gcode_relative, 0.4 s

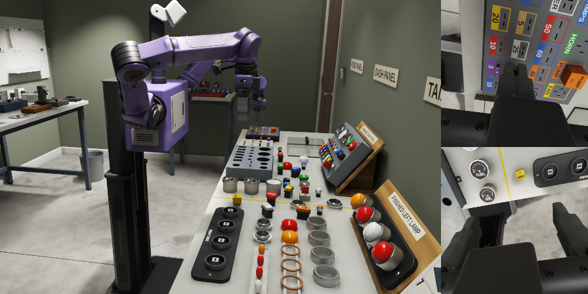R 430 -311 304, 0 0 -100, 0 -100 0, 94. L 417 566 89, -1 -1 -100, 100 0 -1, 4. Base. Camera 535 -1384 520, -16 94 -29, 99 17 1

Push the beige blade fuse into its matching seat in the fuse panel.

T2 G91 G1 X5.9 Y25.2 Z-21.8 A0.0 B0.0 C0.0 S0.0
